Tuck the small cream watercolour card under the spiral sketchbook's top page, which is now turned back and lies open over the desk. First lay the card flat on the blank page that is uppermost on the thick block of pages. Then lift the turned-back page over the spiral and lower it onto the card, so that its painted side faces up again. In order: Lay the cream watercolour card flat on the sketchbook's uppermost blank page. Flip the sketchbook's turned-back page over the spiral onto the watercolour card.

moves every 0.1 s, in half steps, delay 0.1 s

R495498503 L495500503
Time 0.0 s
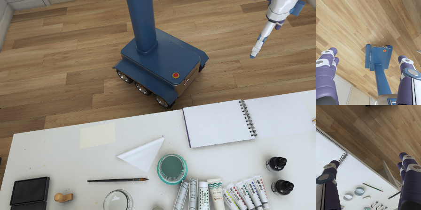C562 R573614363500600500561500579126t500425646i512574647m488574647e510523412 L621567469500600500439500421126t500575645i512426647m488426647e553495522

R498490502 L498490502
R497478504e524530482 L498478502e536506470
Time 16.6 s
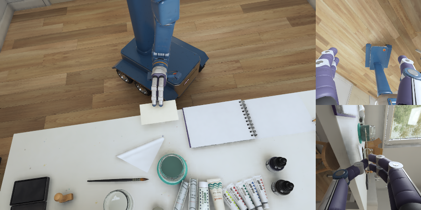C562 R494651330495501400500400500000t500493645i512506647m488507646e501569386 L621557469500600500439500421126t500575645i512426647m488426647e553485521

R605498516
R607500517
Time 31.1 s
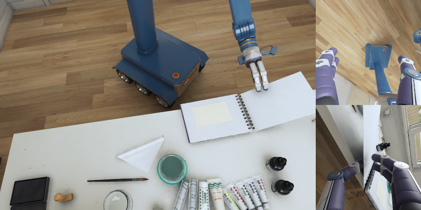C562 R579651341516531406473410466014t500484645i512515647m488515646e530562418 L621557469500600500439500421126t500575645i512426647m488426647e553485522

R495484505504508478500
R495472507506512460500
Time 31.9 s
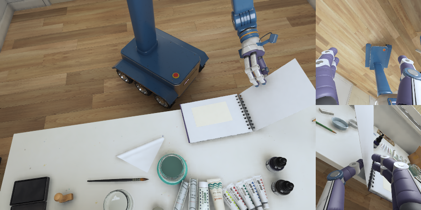C562 R574637340516534407419450468014t500484645i512515647m488515646e529545418 L621557469500600500439500421126t500575645i512426647m488426647e553485521

R462466497513520454500
R458468496513520454500
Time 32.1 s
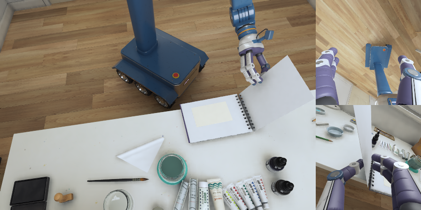C562 R570634340516535408410467472014t500484645i512515647m488515646e527540417 L621557469500600500439500421126t500575645i512426647m488426647e553485521

R454470495515520452500
R452476495515520454500
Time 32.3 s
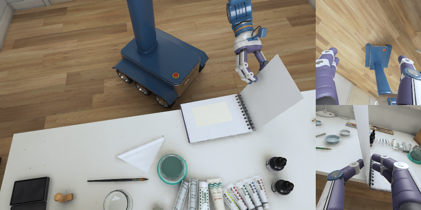C562 R566632339515537408405480476014t500484645i512515647m488515646e526537417 L621557469500600500439500421126t500575645i512426647m488426647e553485521

R449480492515522454500
R445484491515522454500
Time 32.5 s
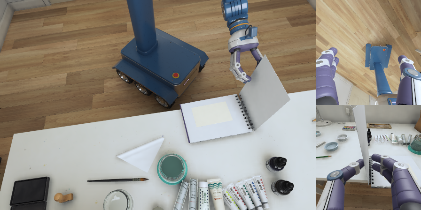C562 R560629338515541410401504485014t500484645i512515647m488515646e522530414 L621557469500600500439500421126t500575645i512426647m488426647e553485522

R442490493517522456500
R442496493517524456500
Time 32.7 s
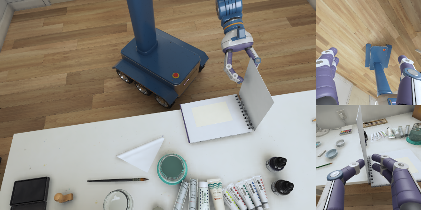C562 R554628337515544411403522494014t500484645i512515647m488515646e518526411 L621557469500600500439500421126t500575645i512426647m488426647e553485522

R445504491517524456500
R447514492519526457500
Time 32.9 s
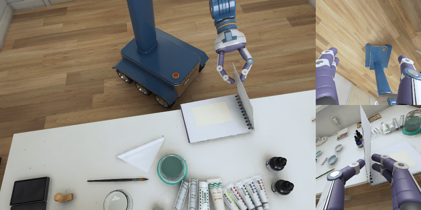C562 R548628336515547413407538504014t500484645i512515647m488515646e514524407 L621557469500600500439500421126t500575645i512426647m488426647e553485522

R449522492518526459500
R451526492518528459500
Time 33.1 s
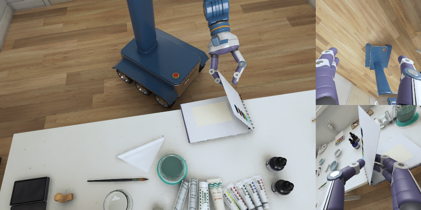C562 R543631335515551415416551516014t500484645i512515647m488515646e509524402 L621557469500600500439500421126t500575645i512426647m488426647e553485522

R453530491520528459500
R455534491520528461500
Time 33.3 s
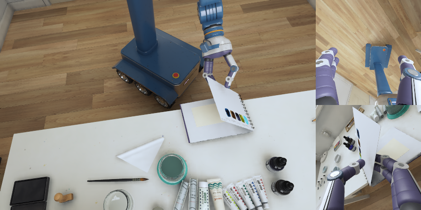C562 R540634334514554417424560526014t500484645i512515647m488515646e507524400 L621557469500600500439500421126t500575645i512426647m488426647e553485522

R461538492519530463500
R465540491522532461500
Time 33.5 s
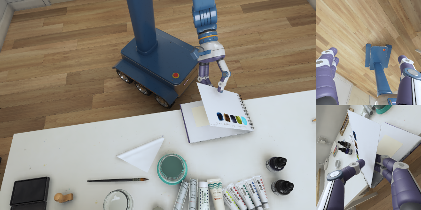C562 R534639333513559421441569541014t500484645i512515647m488515646e501526394 L621557469500600500439500421126t500575645i512426647m488426647e553485522

R469540492521532463500
R473542495521532467500
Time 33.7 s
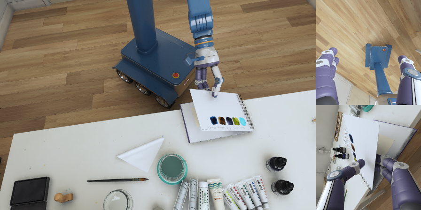C562 R532644332513564424457572554014t500484645i512515647m488515646e498528390 L621557469500600500439500421126t500575645i512426647m488426647e553485522

R484536499523530474500
R495526503524524480500
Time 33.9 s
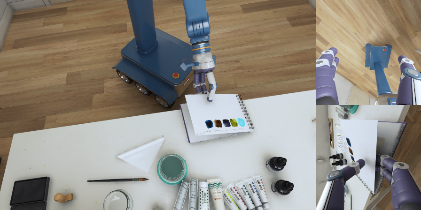C562 R530649332511569429472571564014t500484645i512515647m488515646e497530389 L621557469500600500439500421126t500575645i512426647m488426647e553485522

R499518506521518486500
R497514507516514489500
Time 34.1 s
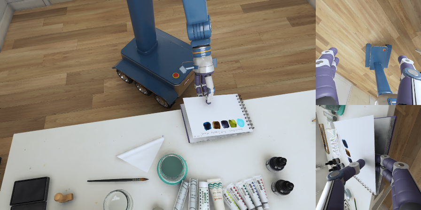C562 R531651332511574434481567572014t500484645i512515647m488515646e497531388 L621557469500600500439500421126t500575645i512426647m488426647e553485522

R493512513509510494500
R491508515
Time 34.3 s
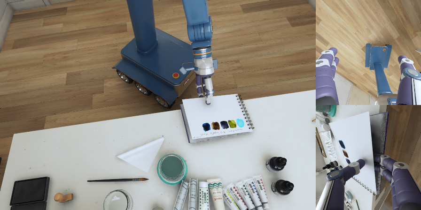C562 R531652333511576436485564575014t500484645i512515647m488515646e496531388 L621557469500600500439500421126t500575645i512426647m488426647e553485522

R493506513
R494506511
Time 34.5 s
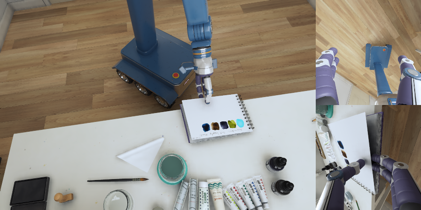C562 R530653335510577437486564575012t500484645i512514646m488514646e498531389 L621557469500600500439500421126t500575645i512426647m488426647e553485522

R492508511
R489508512500500500500i500503501m500502501
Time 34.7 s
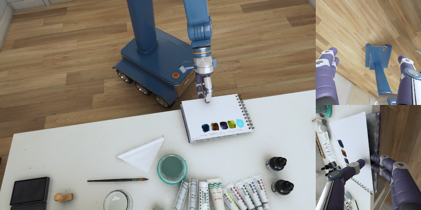C562 R530654336511577436486564575012t500484645i512513646m488513646e498531389 L621557469500600500439500421126t500575645i512426647m488426647e553485521

R490506508m500503502
R493500503i500502500
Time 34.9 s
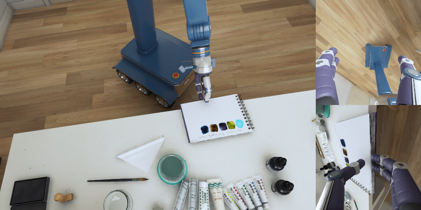C562 R530655337511577437486564575014t500484645i512515647m488515647e498532389 L621557469500600500439500421126t500575645i512426647m488426647e553485521

Rm500501500
Ri500499500m500499499
hold
